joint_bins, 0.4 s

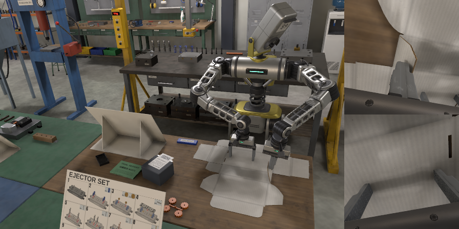R joints 77 13 -103 85 -102 74 -105, 422 -11 15, 0 0 -100, 1 -100 0, 107. L joints 92 27 -115 72 -74 63 -140, 533 147 70, 0 -14 -99, 0 -99 14, 0. Torso joints 477. Base. Camera 1689 193 939, -81 -37 -46, -38 92 -8

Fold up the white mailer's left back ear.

128 128 128 128 128 128 128 248 95 126 145 111 149 96 97 0 127 128 128 128
